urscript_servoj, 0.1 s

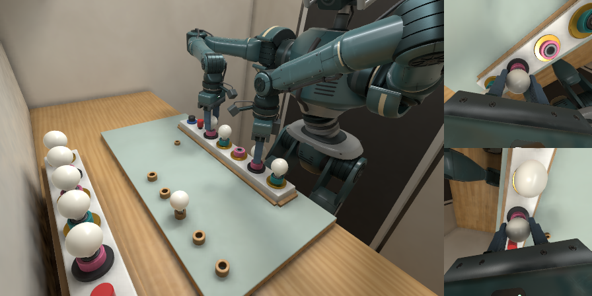R joints 93 61 -97 133 -92 86 -43, 330 -214 923, 0 0 -100, 91 42 0, 44. L joints 117 15 -118 118 -74 60 42, 331 25 924, 0 0 -100, -77 -63 0, 44. Torso joints 371. Base. Camera 775 403 1287, -54 -66 -52, -79 60 5
servoj([1.6253, 1.0682, -1.6902, 2.3179, -1.5986, 1.5025, -0.7551]) # right
rq_move(154) # right
servoj([2.0387, 0.2574, -2.0646, 2.0645, -1.2995, 1.0540, 0.7378]) # left
rq_move(154) # left
set_torso([0.371])
set_base([0.000, 0.000, 0.0000])

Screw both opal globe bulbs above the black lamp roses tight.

servoj([1.6083, 1.0696, -1.6752, 2.3170, -1.6036, 1.5071, -0.2855]) # right
rq_move(161) # right
servoj([1.9895, 0.2787, -2.0215, 2.0620, -1.3359, 1.1049, 0.2716]) # left
rq_move(161) # left
set_torso([0.372])
set_base([0.000, 0.000, -0.0001])
